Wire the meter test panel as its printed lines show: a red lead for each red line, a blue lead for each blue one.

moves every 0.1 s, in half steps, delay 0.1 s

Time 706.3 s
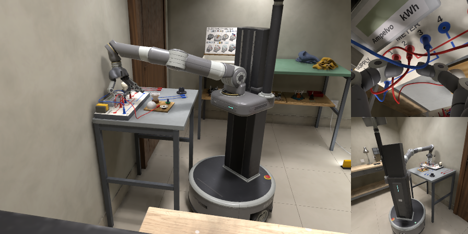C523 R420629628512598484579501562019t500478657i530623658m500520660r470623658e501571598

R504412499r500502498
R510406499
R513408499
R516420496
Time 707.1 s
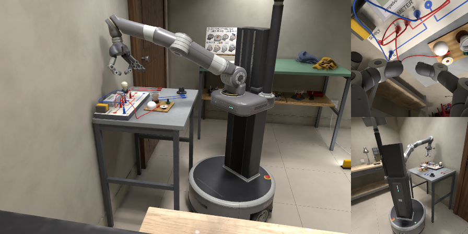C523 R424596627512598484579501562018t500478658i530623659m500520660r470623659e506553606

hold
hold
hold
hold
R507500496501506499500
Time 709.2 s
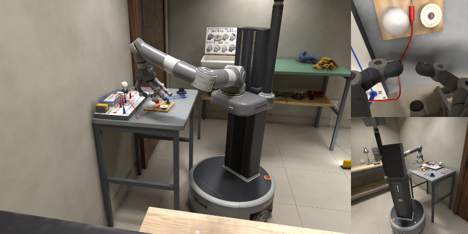C523 R461628612513599507589491455018t500478658i530623659m500520660r470623659e532586556

R500554500
R500534500
R500520500
R501510501
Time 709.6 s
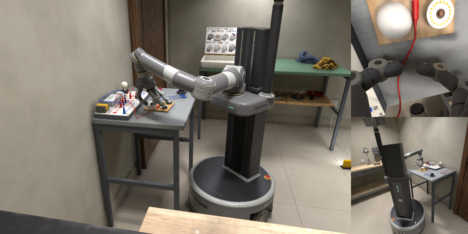C523 R461638611513599507589491455018t500478658i530623659m500520660r470623659e531596555

hold
hold
R500510500
R500522500
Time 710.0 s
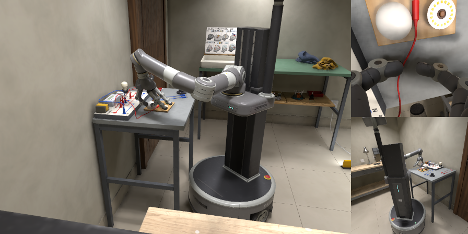C523 R461639612513599507589491455018t500478658i530623659m500520660r470623659e531598555

R501528501
R501526501
R503524500
R501524499
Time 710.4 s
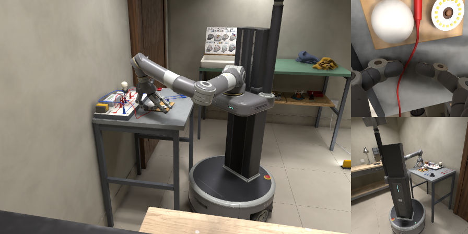C523 R461645612513599507589491455018t500478658i530623659m500520660r470623659e531602554

R500518500
R499512501
R500506500
hold
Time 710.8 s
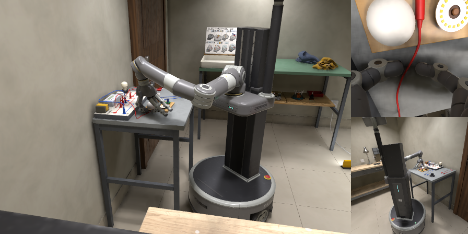C523 R461649612513599507589491455018t500478658i530623659m500520660r470623659e532606554

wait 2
Rt500505500i500502498m500495500r500502498
hold
Rm500495500
Rt500504500m500495500
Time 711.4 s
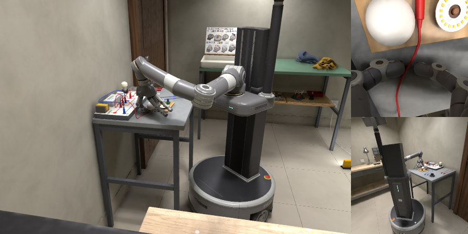C523 R462649612513599507589491455012t500481658i530623659m500516660r470622659e532606554

Rm500495500
Rt500503500m500495500
Rt500504500m500495500
Rt500504500m500495500
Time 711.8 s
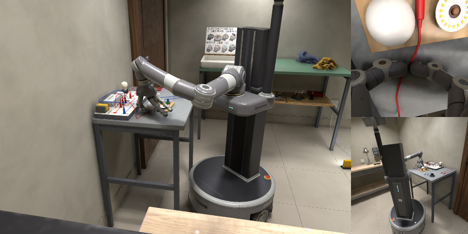C523 R461649612513599507589491455003t500485658i530622659m500511660r470622660e532606554

Rt500504500m500495500
Rt500505500m500494500
Rt500505499
Rt500502498i500502498m500496497
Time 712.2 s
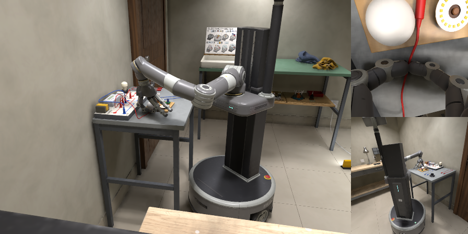C523 R461649612513599507589491455000t500487659i530622659m500508662r470622660e532606554

Rt500505497i500499500m500492495r500500499
Rt500506496i500495504m500490494r500495504
Ri500493506r500492506
Ri500494505r500493505
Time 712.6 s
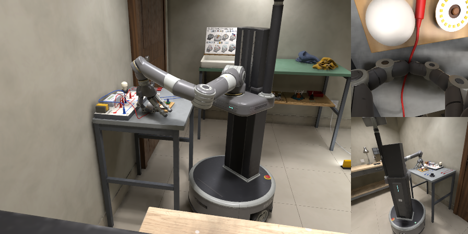C523 R461649612513599507589491455000t500488659i530617663m500507662r470618663e532606554

Ri500495503r500496503
Ri500496503
R499498496i500498501r500501499
R499494490
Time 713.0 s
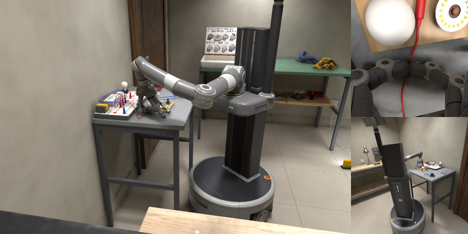C523 R461649612513599507589491455000t500488659i530607671m500507662r470608670e532606554

R499490482
R501486475i500497502
R501486469500502500500i500495503r500504498
R504488463500506500500
